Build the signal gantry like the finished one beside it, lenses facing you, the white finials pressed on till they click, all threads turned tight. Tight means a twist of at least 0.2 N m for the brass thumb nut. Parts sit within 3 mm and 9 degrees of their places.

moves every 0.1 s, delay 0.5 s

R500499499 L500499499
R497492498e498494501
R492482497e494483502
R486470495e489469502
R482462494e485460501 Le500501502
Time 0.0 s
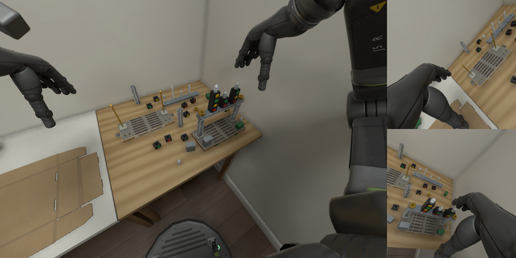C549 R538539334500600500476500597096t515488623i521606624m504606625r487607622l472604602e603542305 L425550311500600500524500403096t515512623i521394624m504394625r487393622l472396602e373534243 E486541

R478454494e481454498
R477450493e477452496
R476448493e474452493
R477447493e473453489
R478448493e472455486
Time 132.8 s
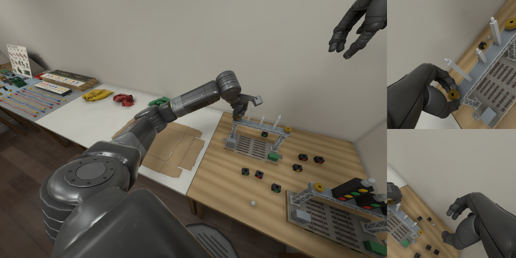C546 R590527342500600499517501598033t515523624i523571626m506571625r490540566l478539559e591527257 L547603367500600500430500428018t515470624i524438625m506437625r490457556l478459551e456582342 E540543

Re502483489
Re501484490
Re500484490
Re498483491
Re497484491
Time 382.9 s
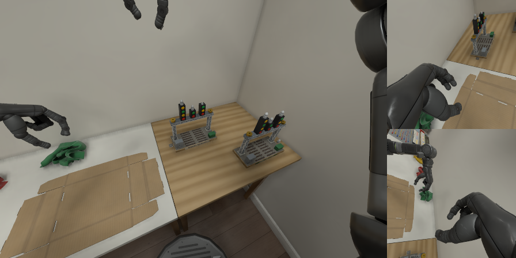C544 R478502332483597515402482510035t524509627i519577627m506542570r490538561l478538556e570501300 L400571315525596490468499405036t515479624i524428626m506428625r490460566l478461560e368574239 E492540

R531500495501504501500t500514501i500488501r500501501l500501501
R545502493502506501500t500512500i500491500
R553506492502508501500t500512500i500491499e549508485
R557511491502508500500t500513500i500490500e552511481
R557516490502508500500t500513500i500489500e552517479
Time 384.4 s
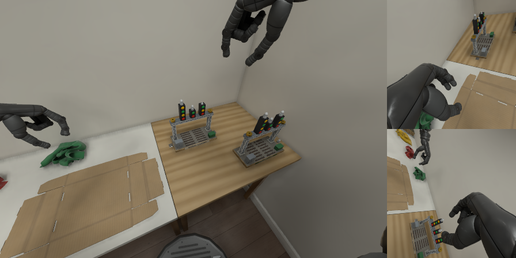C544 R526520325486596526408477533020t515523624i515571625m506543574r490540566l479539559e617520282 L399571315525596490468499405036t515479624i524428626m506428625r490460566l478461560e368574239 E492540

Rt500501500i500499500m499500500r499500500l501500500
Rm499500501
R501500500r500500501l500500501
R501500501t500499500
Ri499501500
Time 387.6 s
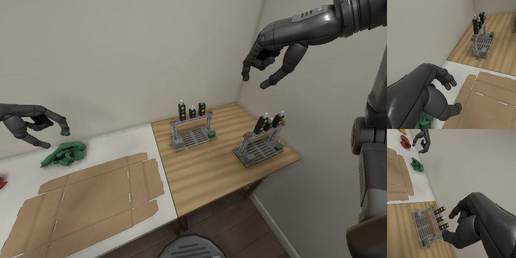C544 R537532324488595528411477540015t515526624i515568625m506543575r490540566l479539560e610554299 L399571315525596490468499405036t515479624i524428626m506428625r490460566l478461560e368574239 E492540

R516527502501504500500e503529478
R521535505501505500500e488556491
R527543507501507500500e480569487
R531548510501508500500e478568477
R532548511502509500500
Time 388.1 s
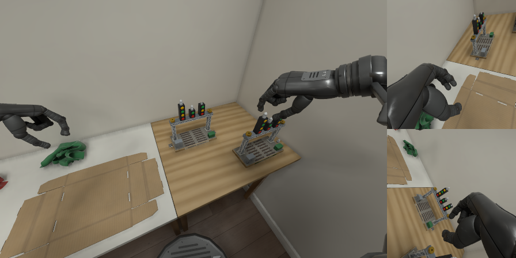C544 R553553323490594533418474550015t515526624i515568625m506543575r490540566l479539560e629565271 L399570315525596490468499405036t515479624i524428626m506428625r490460566l478461560e368574239 E492540

R532549513502509500500
R532548515502509500500
R533547517501508500500
R534546519502509500500
R536543521502509500500
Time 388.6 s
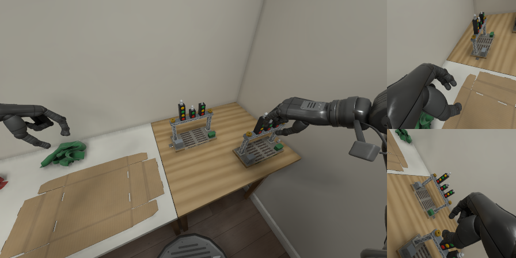C544 R565572326493593536423472558015t515526624i515568625m506543575r490540566l479539560e624590260 L399571315525596490468499405036t515479624i524428626m506428625r490460566l478461560e368574239 E492540

R538542522502509500500
R540538523502508500500
R542535524502508501500
R544530525502509501500e492507506
R547527526503509500500
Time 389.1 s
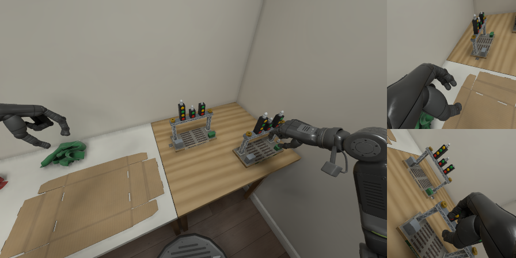C544 R582596334498592540433469568015t515526624i515568625m506543575r490540566l479539560e613610245 L399571315525596490468499405036t515479624i524428626m506428625r490460566l478461560e368574239 E492540

R547522527503508500500
R548519528502508500500
R543515528502508500500
R536514526502507500500
R522513523502505500500
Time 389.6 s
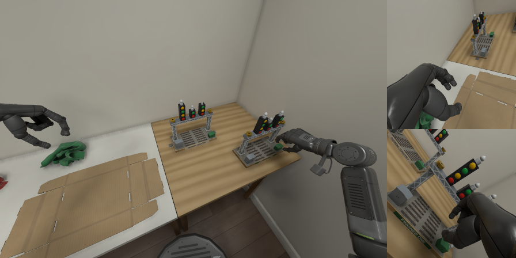C544 R603615346503590543445466576015t515526624i515568625m506543575r490540566l479539560e608615242 L399571315525596490468499405036t515479624i524428626m506428625r490460566l478461560e368574239 E492540

R510511518501503500500
R502507511
hold
hold
hold
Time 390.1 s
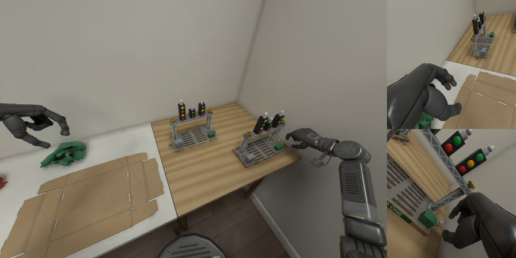C544 R625626360508589545455463581015t515526624i515568625m506543575r490540566l479539560e608613251 L399570315525596490468499405036t515479624i524428626m506428625r490460566l478461560e368574239 E492540

hold
hold
hold
R499499500
hold
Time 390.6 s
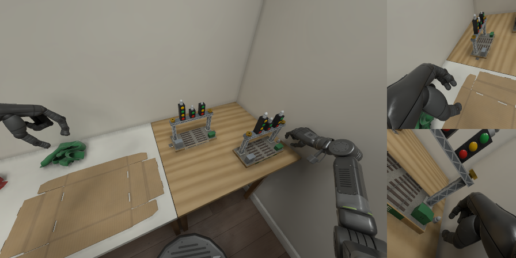C544 R628629365509589546457462582015t515526624i515568625m506543575r490540566l479539560e608613256 L399571315525596490468499405036t515479624i524428626m506428625r490460566l478461560e368574239 E492540

R499499500
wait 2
R499500501
R499501503
R499502504
R499502505
R498503505
R498503505
R498502504
R499502504
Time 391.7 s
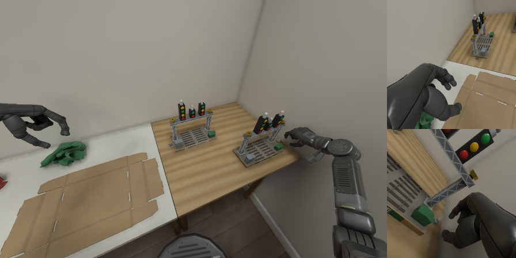C544 R627630366509589546457462582015t515526624i515568625m506543575r490540566l479539560e608613256 L399571315525596490468499405036t515479624i524428626m506428625r490460566l478461560e368574239 E492540

R499502504500501501500
R499503505
R499502505
R499502505
R499503504
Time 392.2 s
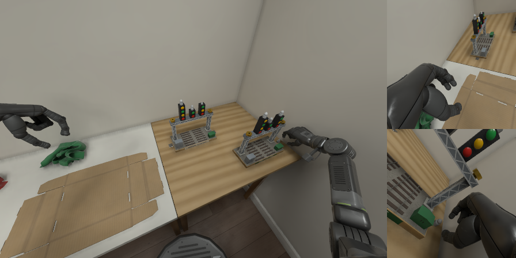C544 R627631368509589546457462582015t515526624i515568625m506543575r490540566l479539560e607613258 L399571315525596490468499405036t515479624i524428626m506428625r490460566l478461560e368574239 E492540

R499504504
R499504504
R499503504
R499504504
R499504505
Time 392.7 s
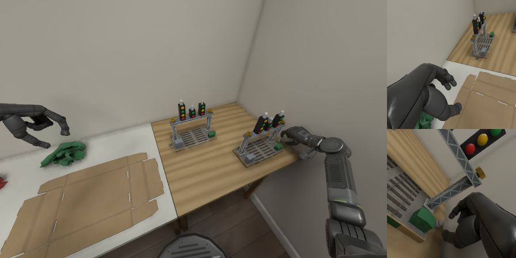C544 R626633371509589546459462582015t515526624i515568625m506543575r490540566l479539560e606613260 L399571315525596490468499405036t515479624i524428626m506428625r490460566l478461560e368574239 E492540

R500504504
R500504504
R500505504
R501499499
hold
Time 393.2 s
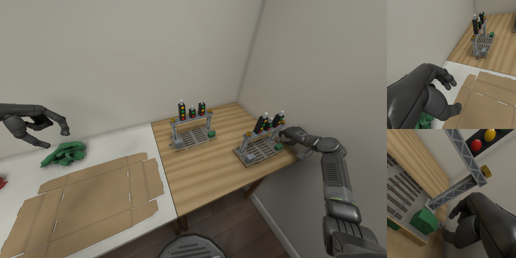C544 R625635373509588546458462582015t515526624i515568625m506543575r490540566l479539560e605613262 L399571315525596490468499405036t515479624i524428626m506428625r490460566l478461560e368574239 E492540

hold
hold
hold
hold
R501499500
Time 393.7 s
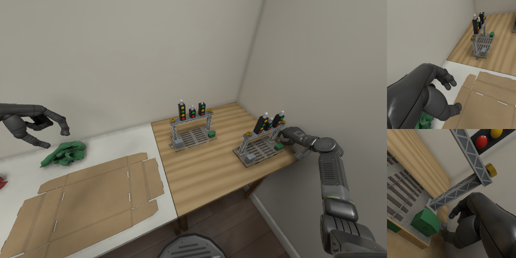C544 R625636373509588546458462582015t515526624i515568625m506543575r490540566l479539560e604613263 L399571315525596490468499405036t515479624i524428626m506428625r490460566l478461560e368574239 E492540

R501500501501500499500l500500499
R500502502502501498500
R500503502503501498500
R500503502503501499500
R500503502502501499500l500499501
R499504501502501499500
R499504501501500499500
R499503502
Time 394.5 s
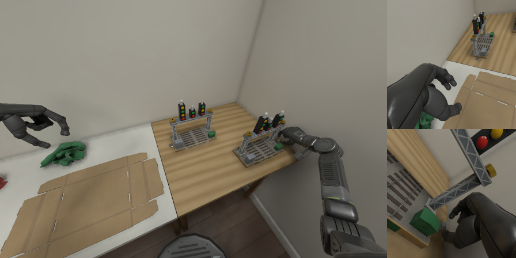C544 R625636374511587547458461582015t515526624i515568625m506543575r490540566l479539559e604613262 L399571315525596490468499405036t515479624i524428626m506428625r490460566l478461560e368574239 E492540

R499502502l500501500
R499503502
R500503501
R500502501
hold
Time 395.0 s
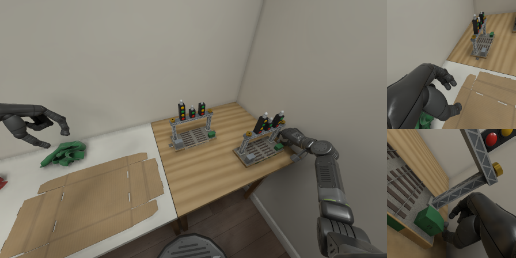C544 R625638375514586550458459581015t515526624i515568625m506543575r490540566l479538560e602615262 L399571315525596490468499405036t515479624i524428626m506428625r490460566l478461560e368574239 E492540

hold
hold
Rt500504500i500496500
hold
Rt500504500i500495500
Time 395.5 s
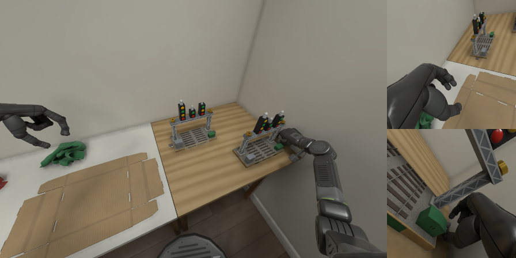C544 R625640376513586550458459581015t515526624i515568625m506543575r490540566l479539560e602615263 L399571315525596490468499405036t515479624i524428626m506428625r490460566l478461560e368574239 E492540

Rt500504500i500495500
Ri501495500
Rt500503500i501495500
Rt500504500i501495500
Ri500498500
Rt500502499i500496498r500500499
Rt501506498i501492497m500500497r500500497l500500498
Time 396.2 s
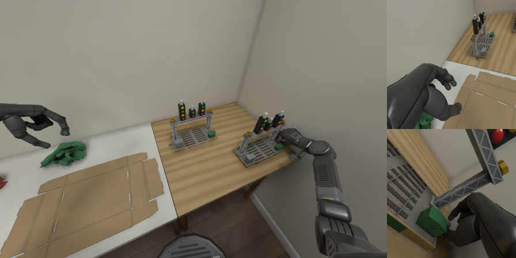C544 R625640376514586550458459581008t515530624i515563625m506543574r490540566l479539560e602615263 L399571315525596490468499405036t515479624i524428626m506428625r490460566l478461560e368574239 E492540

Rt501510497i502489496l501500497
Rt501509497i501492497m500500497r500500497
Ri501493498m500500497r500500497l501501497
Rm500500497r500500497
Rm500500497r500500497l500500498
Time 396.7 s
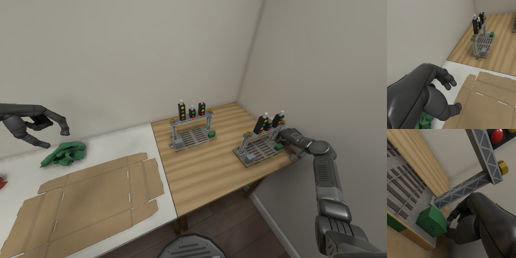C544 R625640376514586550458459581003t515533625i516559626m506543575r490540566l479539560e602615263 L399571315525596490468499405036t515479624i524428626m506428625r490460566l478461560e368574239 E492540

Ri501492497m500500497r500500497l500500498
hold
Rt500504499i501495498m500500497r500501498l500501498
R500498499m500500497
R500496498i501495499r499502499
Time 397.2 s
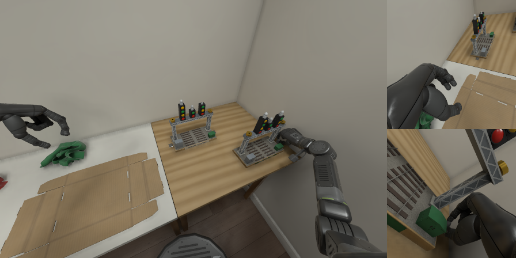C544 R625640376514586550458459581002t515534624i516558625m506544570r490540562l479540555e602615263 L399571315525596490468499405036t515479624i524428626m506428625r490460566l478461560e368574239 E492540

R501493497m500501500
R502490495
R503488491
R503485487
R503482484
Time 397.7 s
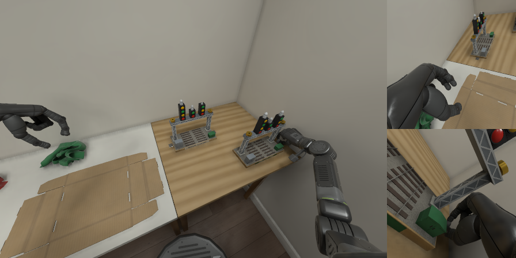C544 R625640376513586550458459581003t515533624i516558625m506544566r490541558l479541553e602615263 L399571315525596490468499405036t515479624i524428626m506428625r490460566l478461560e368574239 E492540

R504480482
R503481483
R502483486
R501489492
hold
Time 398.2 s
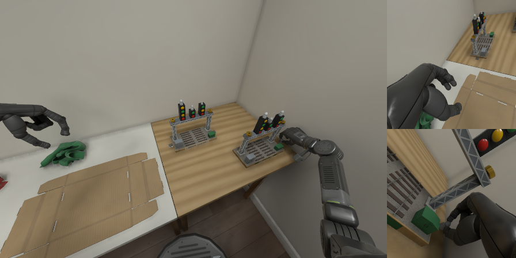C544 R626635372514586550458459581003t515533624i516558625m506545566r490542558l479541552e604615259 L399571315525596490468499405036t515479624i524428626m506428625r490460566l478461560e368574239 E492540

hold
hold
hold
R500487500
R500474500
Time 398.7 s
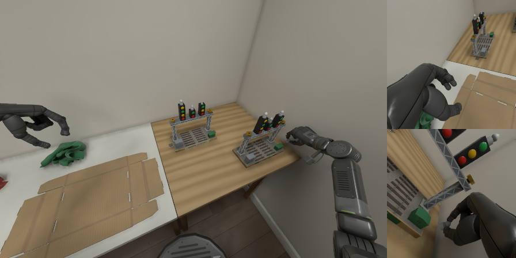C544 R627626365514586550458459581003t515533624i516558625m506545566r490542558l479541552e607614253 L399571315525596490468499405036t515479624i524428626m506428625r490460566l478461560e368574239 E492540

R500459500500499500500
R499452500500497500500
R497444500500496499500e516479513
R495442500500496499500
R491441502500497500500
R486441503500497500500
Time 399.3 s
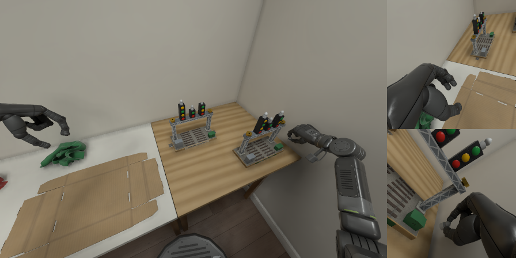C544 R627621365514586550458459581003t515533624i516558625m506545566r490542558l479541552e609612254 L399571315525596490468499405036t515479624i524428626m506428625r490460566l478461560e368574239 E492540

R478445505499496500500
R471450506500496499500
R462459509500496499500
R453467511500496500500t501505499m500499500r500500501l500500501
R448477512500496500500e493490526
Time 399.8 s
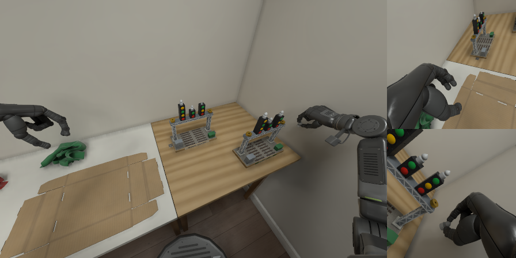C544 R625595365511586550453460579003t515533624i516558625m506545566r490542558l479541552e617602260 L399571315525596490468499405036t515479624i524428626m506428625r490460566l478461560e368574239 E492540

R445484512500497500500e488496527
R443491513500497500500e484499528
R443494513500496500500i500496499e480500528
R442496513500496500500
R443497513501496500500
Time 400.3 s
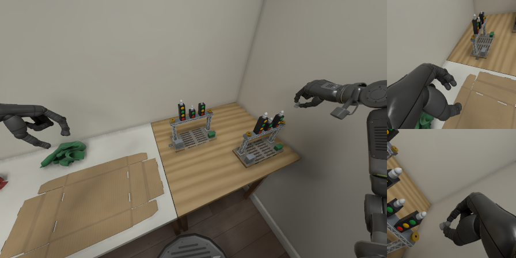C544 R608571369509586550448461576003t515533624i516558625m506545566r490542558l479541553e621589270 L399571315525596490468499405036t515479624i524428626m506428625r490460566l478461560e368574239 E492540

R443499513501496500500t500506498i501494498
R444499513500496500500
R444500513500496500500
R444500512500496499500
R443500512500496499500
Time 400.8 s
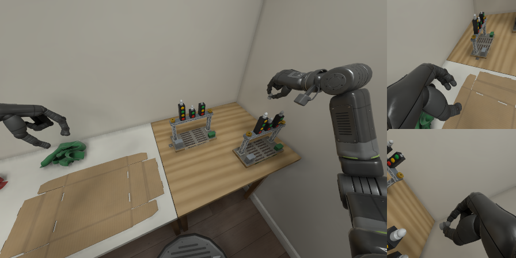C544 R579567376507586550443462573003t516533624i516558626m506544566r490542559l478541553e612588285 L399571315525596490468499405036t515479624i524428626m506428625r490460566l478461560e368574239 E492540

R443500512500497500500
R444501512500497500500
R445502512501497500500t500506499
R447507512501496500500
R453513510500496500500t500508498i501494498
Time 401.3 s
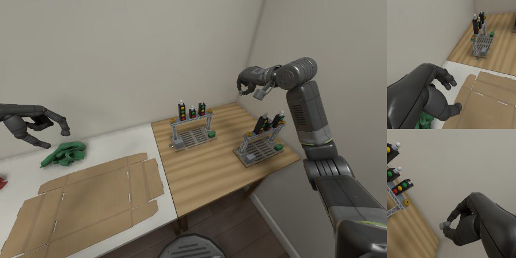C544 R550567383504586550438463569003t516533624i516557625m506544566r490542559l478541553e597588299 L399571315525596490468499405036t515479624i524428626m506428625r490460566l478461560e368574239 E492540

R468521507500497500500t500509498i501492498m500501499r500500499l500500499
R485526503500498500500t500508498i501494498r500501498
R498526500t500506498
R502519499i501494498r500501500l501500500
R502511499m500499501r500499501
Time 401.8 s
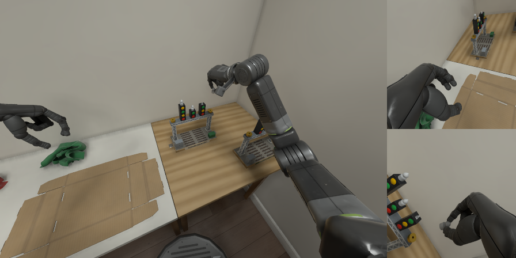C544 R521569389502586550433464565003t515533624i516557625m506544566r490542559l478541553e578586309 L399571315525596490468499405036t515479624i524428626m506428625r490460566l478461560e368574239 E492540

hold
hold
hold
hold
hold
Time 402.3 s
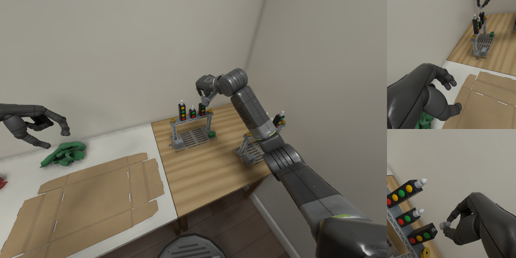C544 R511580392501587550431464563003t515533624i516557625m506545565r490543557l478541552e573591307 L400571314525596490468499405036t515479624i524428626m506428625r490460566l478461560e368574239 E492540

hold
R502498499
hold
R502499498
R502499498
R502499499
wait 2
R500500499499500499500
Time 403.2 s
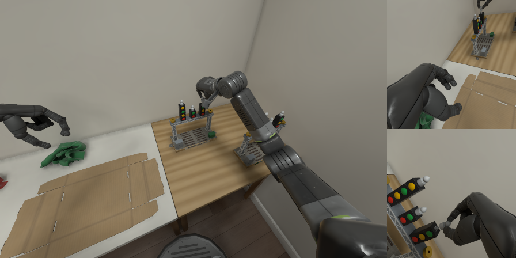C544 R512581391501587550431464563002t515533624i516557625m506544566r490542558l479541553e574591307 L400571314525596490468499405036t515479624i524428626m506428625r490460566l478461560e368574239 E492540

R500500499497500499500
R500501499497500499500
R501501499497500499500
R501504499
R502504499
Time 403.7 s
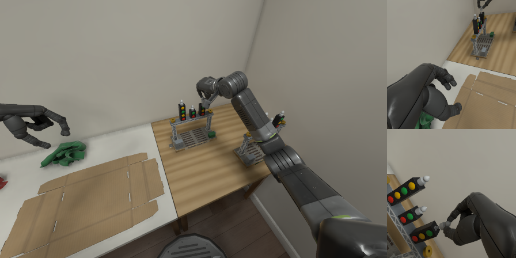C544 R512581391501587550431464563002t515533624i516557625m506544566r490542558l479541553e574591307 L400571314525596490468499405036t515479624i524428626m506428625r490460566l478461560e368574239 E492540

R501506499
R502503499
hold
hold
Rt500505499i500495499l500500501
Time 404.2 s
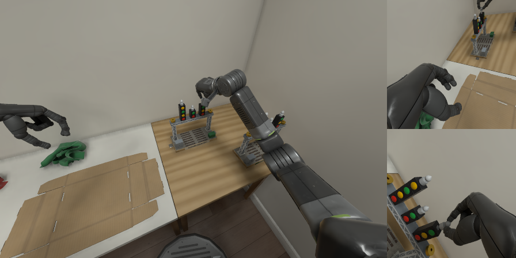C544 R512583391502589546430468564002t515533624i516557625m506544566r490542558l479541553e573590308 L400571314525596490468499405036t515479624i524428626m506428625r490460566l478461560e368574239 E492540

R501498500t500502499i500498499
Rt500499500i500500499l500500499
R501497499t500499500i500501500l500500499
R501490499t500499500i500502500
R501480499t500498500i500503500
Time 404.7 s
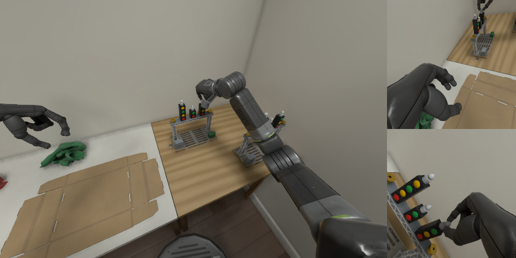C544 R512584391502589546430468564002t515533624i516558625m506544566r490542558l479541553e573591307 L400571314525596490468499405036t515479624i524428626m506428625r490460566l478461560e368574239 E492540

R501469499t500496500i499504500
R501463498t500496500i499507500m500500502r500499503l501499503
R501460498r500499505l501499504
R501463499m500498504r500500504l500499503
R501475499m500498504r500501503l500500502
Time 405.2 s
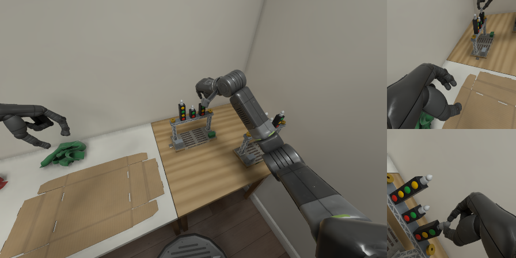C544 R512582391502589546430468564005t515532624i516559625m506544566r490542558l478541552e573590308 L400571314525596490468499405036t515479624i524428626m506428625r490460566l478461560e368574239 E492540

R501490499m500499504r500500502l500500502
Rr500500502
Rm500500502l500500502
Rm500501502r500499501
Rr500499501
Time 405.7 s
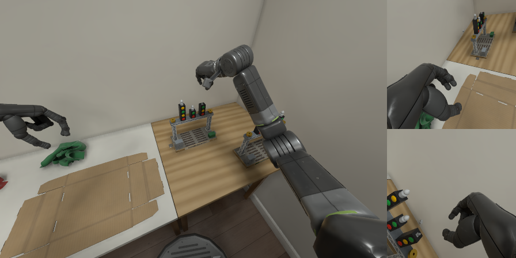C544 R512564391502589546430468564012t515528624i515566625m506543569r490541563l478540556e571580313 L400571314525596490468499405036t515479624i524428626m506428625r490460566l478461560e368574239 E492540

hold
Rm500501501
Rt502501501i500502500l501499501
Rt523511499i500513501m499499510r500499504
Rt544529488i500544494m497522542r499504528l500499510
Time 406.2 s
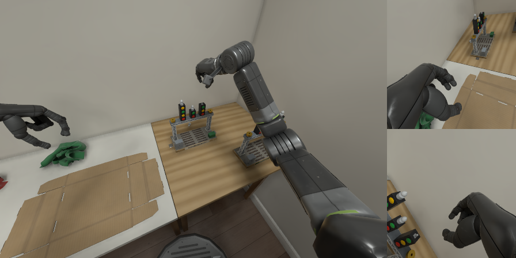C544 R512563391502589546430468564012t515527624i515567625m506542573r490541565l478540559e570579314 L400571314525596490468499405036t515479624i524428626m506428625r490460566l478461560e368574239 E492540

Rt548547472i505563480m495573548r494541553l494516537
Rt526557459i507556474m497603518r493594534l483555541
Rt497551460i509531481m501583489r494598502l481577518
Rt488530476i507510492r498558483l485566490
Rt491512491i505499501r500516489l496532483
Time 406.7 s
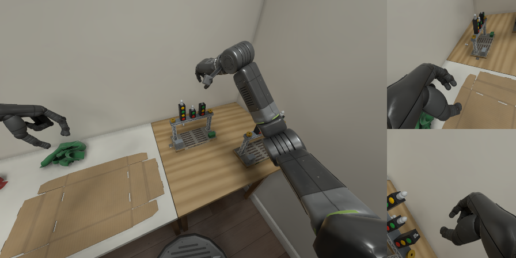C544 R512563391502589546430468564011t529533625i515575626m506542581r490539569l479539560e570579313 L400571314525596490468499405036t515479624i524428626m506428625r490460566l478461560e368574239 E492540

Rt498498503i501466517m500484510r500496503l500509491
Rt499485514i497420506m500435518r502461517l502486509
Rt490475521i494410466m501399486r506412501l510443513
Rt478469521i495441449m501417449r507408456l517420484
Rt479478512i498482460m501459442r505443439l514438458
